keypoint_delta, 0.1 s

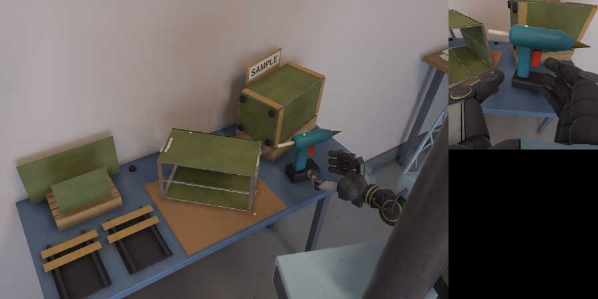R 332 864 919, -53 25 81, 84 -2 55, 69, tips 0 -47 176, 30 45 178, 0 45 178, -30 45 178. Base. Camera 986, 2 65 76, 100 -3 0

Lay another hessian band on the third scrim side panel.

R481523493515478528535479511t500500500i500500500m500500500r500501500 B500500500
